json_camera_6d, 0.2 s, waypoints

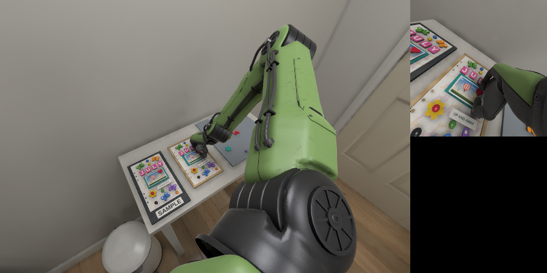R -28 73 766, -1 74 67, -60 -54 59, 11, tips 17 28 106, 18 66 108, 6 43 74, -10 40 66. Base. Head -51 48. Camera 628, 0 -67 -75
{"arm": {"position": [-0.028, 0.073, 0.766], "rotation": [-0.803, 0.397, -0.445, -0.596, -0.543, 0.592], "gripper": 0.011, "thumb": [0.017, 0.028, 0.106], "index": [0.018, 0.066, 0.108], "middle": [0.006, 0.043, 0.074], "ring": [-0.010, 0.040, 0.066]}, "base": [0.000, 0.000, 0.000], "head": [-0.893, 0.841]}

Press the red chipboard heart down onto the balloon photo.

{"arm": {"position": [-0.027, 0.074, 0.765], "rotation": [-0.803, 0.397, -0.444, -0.596, -0.542, 0.593], "gripper": 0.011, "thumb": [0.017, 0.028, 0.106], "index": [0.018, 0.066, 0.108], "middle": [0.006, 0.043, 0.074], "ring": [-0.010, 0.041, 0.065]}, "base": [0.000, 0.000, 0.000], "head": [-0.891, 0.841]}
